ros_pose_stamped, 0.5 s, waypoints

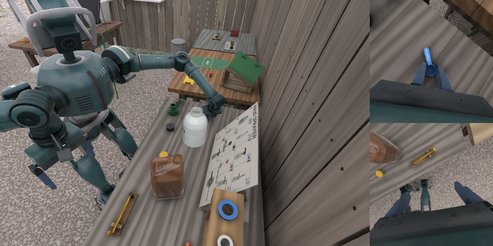R 368 -283 296, 0 0 -100, 0 -100 0, 110. L 470 438 21, -33 38 -87, 74 67 1, 26. Base. Camera 774 -383 746, -36 64 -68, 86 51 3
right_pose: {position: {x: 0.3675, y: -0.2826, z: 0.2958}, orientation: {x: 1.000, y: 0.000, z: 0.000, w: 0.000}}
right_gripper: {position: 0.1100}
left_pose: {position: {x: 0.4702, y: 0.4384, z: 0.0205}, orientation: {x: -0.389, y: -0.884, z: -0.109, w: 0.233}}
left_gripper: {position: 0.0263}
base: {forward: 0.0000, left: 0.0000, turn_left: 0.000}

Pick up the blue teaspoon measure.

left_pose: {position: {x: 0.4701, y: 0.4380, z: 0.0179}, orientation: {x: -0.393, y: -0.883, z: -0.111, w: 0.233}}
left_gripper: {position: 0.0225}
base: {forward: 0.0004, left: 0.0003, turn_left: -0.001}
